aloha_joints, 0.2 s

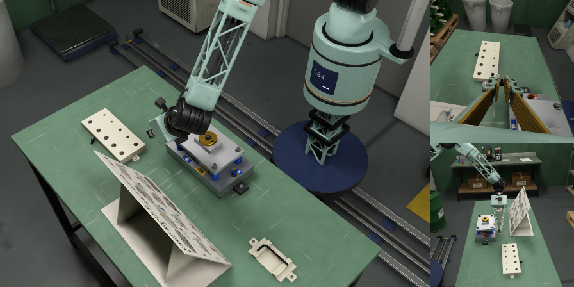R joints -6 53 90 -51 59 137, 873 -143 134, -5 -68 -73, -100 8 -1, 11. Torso joints 167. Base. Camera 1390 741 1198, -44 -50 -75, -74 67 -1
[-0.101, 0.925, 1.571, -0.897, 1.034, 2.390, 0.07, 0.167, 0.000, 0.000, 0.000]

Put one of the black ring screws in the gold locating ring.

[-0.051, 0.816, 1.633, -0.686, 0.902, 2.195, 0.00, 0.167, 0.000, 0.000, 0.000]
